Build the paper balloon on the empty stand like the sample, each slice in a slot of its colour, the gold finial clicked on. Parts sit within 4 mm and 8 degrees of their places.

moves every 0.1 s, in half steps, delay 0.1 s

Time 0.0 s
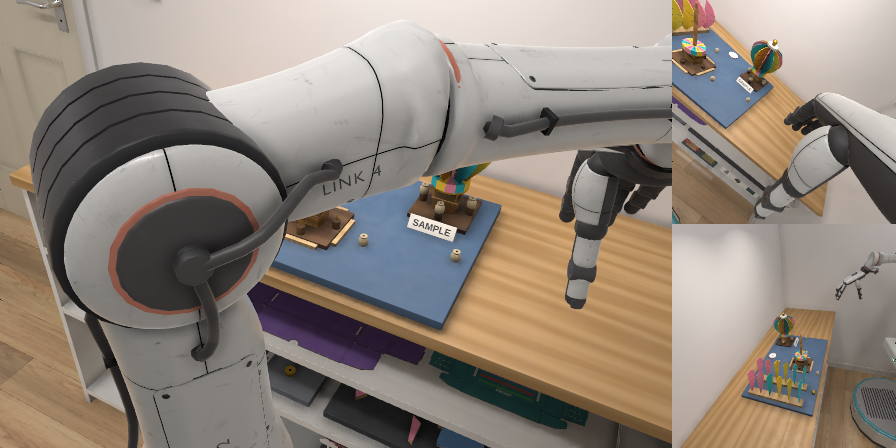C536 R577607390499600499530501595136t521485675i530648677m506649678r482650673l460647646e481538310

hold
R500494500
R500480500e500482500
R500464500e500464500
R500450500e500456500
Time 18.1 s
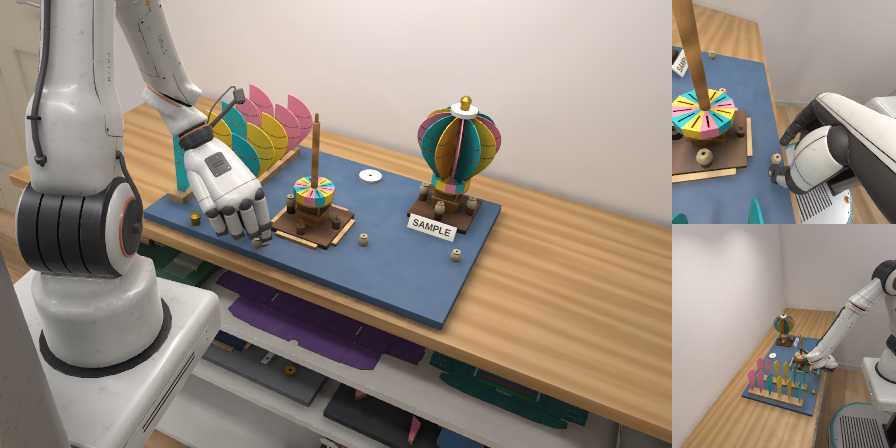C536 R470672480522597514555500417022t521536676i522597678m509562605r486557594l469556584e431528435

R501508498t500501500i500497500
R501518498t500504500i500495500
R500524498
R500522498i500495500
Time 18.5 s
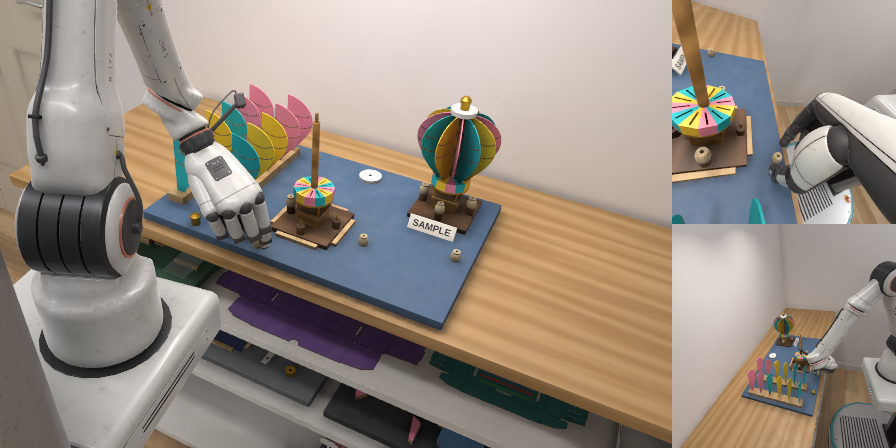C536 R470675480522597514555499416018t521539676i522594678m509562605r486557594l469556584e431529437

R500514498498500500500t500503500i500495500
Ri500495500
Rt500503500i500495500
Rt500503500i500495500
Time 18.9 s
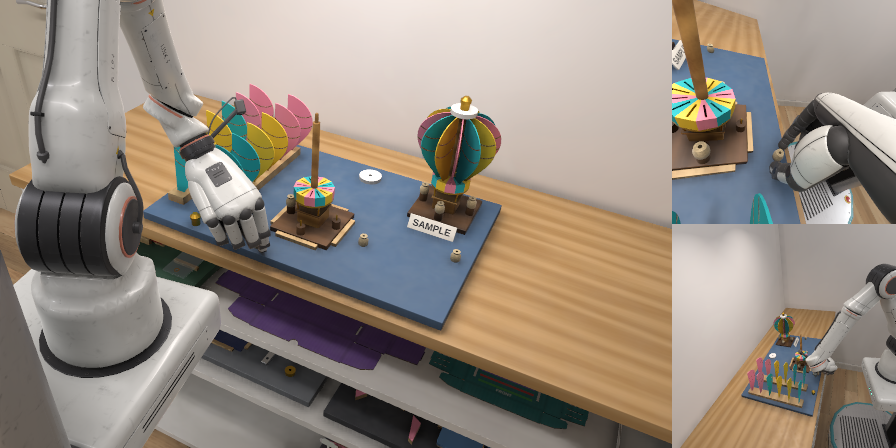C536 R470678480522597512555499416012t521542676i522588678m509562605r486557594l469556584e431531440

R502500500t500503500i500495500
Rt500503500i501494500
Rt500503500i501494500
Rt500499500i500498499
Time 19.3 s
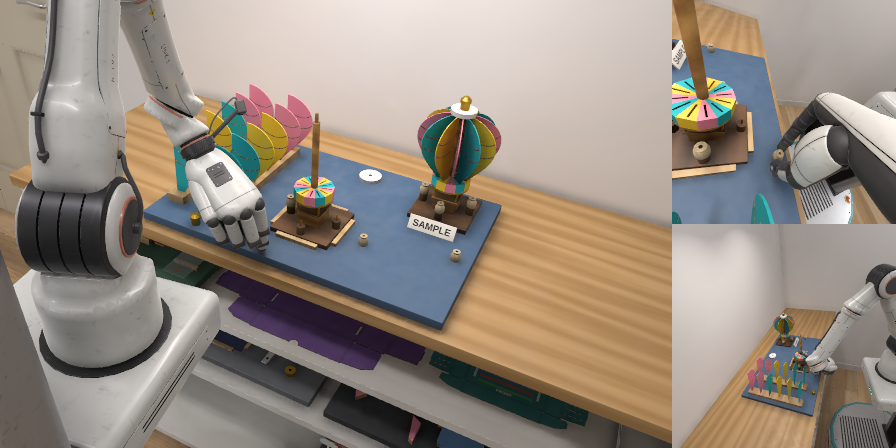C536 R470678480521597513555499416006t521545676i522583679m509562606r486557594l469556584e431531440

Rt500504499i500496498m500500498r500500499l501500499
R500498498t501508498i501493497m500499495r500500496l501501496
R500492498t501511497i501492497
R501486498m500500495r500500496l501501496
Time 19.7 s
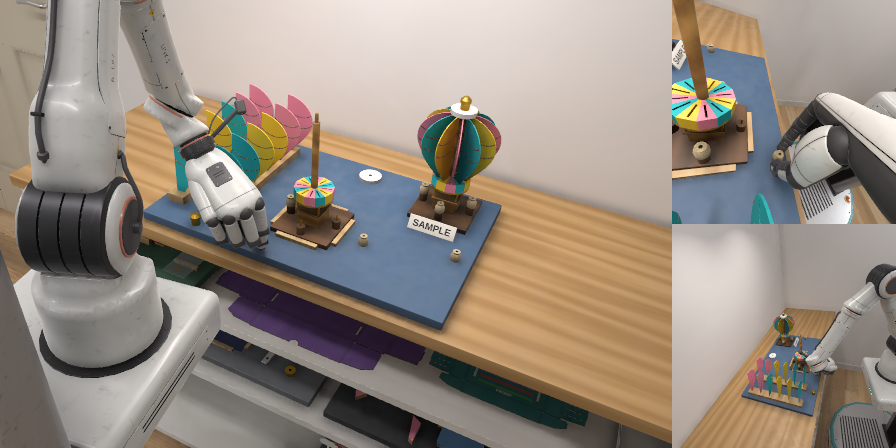C536 R470678480521597513555499416005t521545676i523581678m509562602r486557591l470556582e431531440

R501474498i501492498m500500495r500500496l501501497
R501466498t501509498i501491498r500501496l501501497
R500476498m500500496r500501496l500501497
R500492498m500500496r500501496l500500497
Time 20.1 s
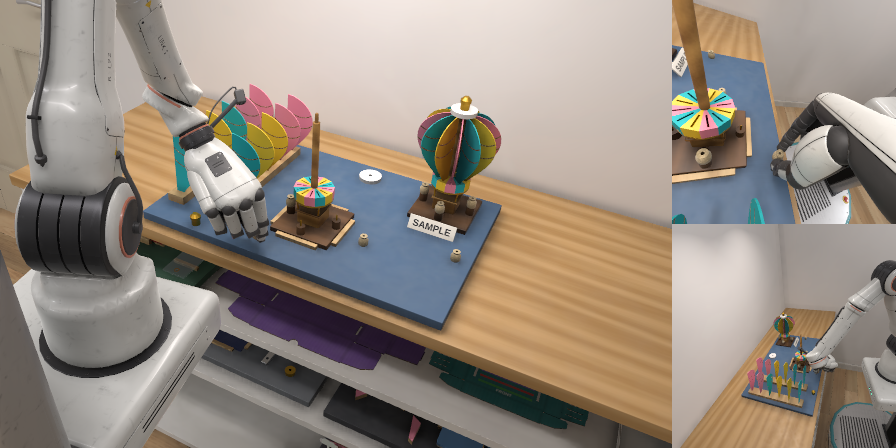C536 R470673480521597513555499416004t521546676i523581678m509562597r486557587l470557578e431528436

Rm500500496r500501496l500501497
Rm500500496r500501496l500501497
hold
Rm500501497r499502498l500501498
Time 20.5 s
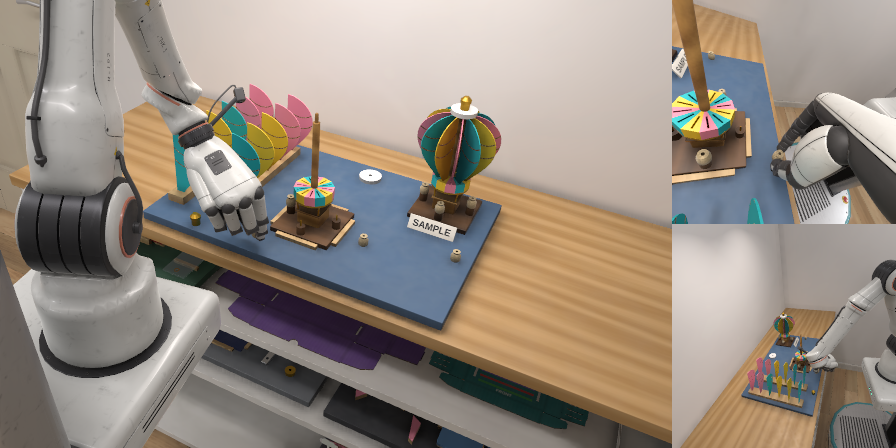C536 R470672480521597513555499416004t521546676i523581678m509562592r486558581l469559574e431528435

R502500500
Rt502509498m500502498r499502499
hold
hold
R510496499502492500500
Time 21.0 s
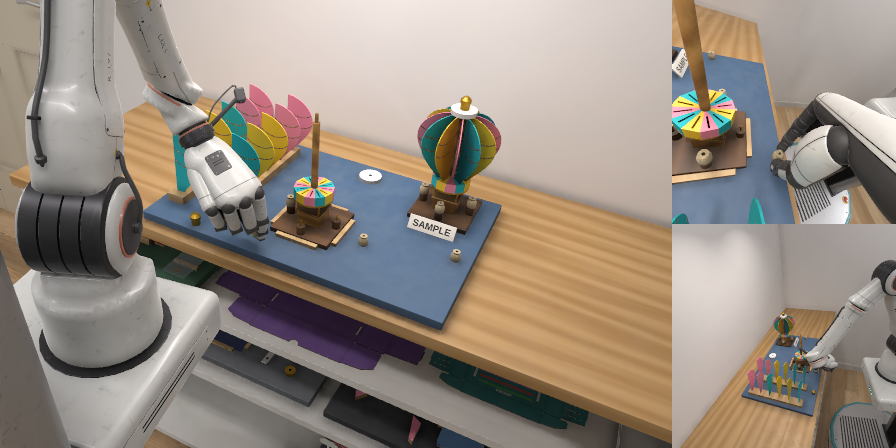C536 R470672480521597513555499416005t521546676i523581678m510564589r485560580l469560572e431528435

R523492500502484500500
R542486502500470500500
R557480504500458500500
R563478505500452500500
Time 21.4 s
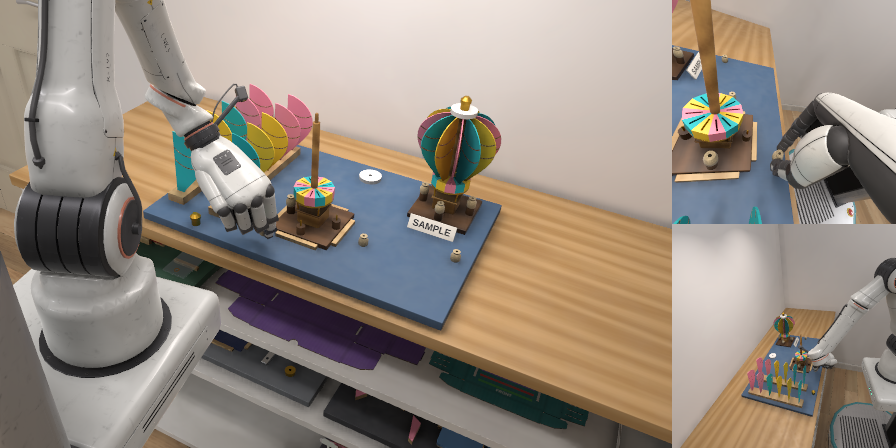C536 R475670481519597516565499424006t522546676i523581678m510564589r485560580l469560572e432526432

R564478509502452500500
R552484511501464498500
R538490513501476496500
R523498519501488496500
